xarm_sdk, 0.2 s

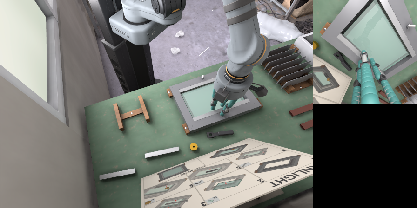R 568 -112 44, 0 -1 -100, -87 50 0, 32. Base. Camera 640 -485 661, -39 33 -86, 75 66 -9
arm.set_servo_cartesian([568.1, -111.7, 44.3, 180.0, -0.4, -120.0])
arm.set_gripper_position(214)
base.move(0.0, 0.0, 0.0)

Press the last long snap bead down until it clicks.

arm.set_servo_cartesian([567.3, -110.2, 45.3, 180.0, -0.4, -120.0])
arm.set_gripper_position(259)
base.move(0.0, 0.1, 0.0)
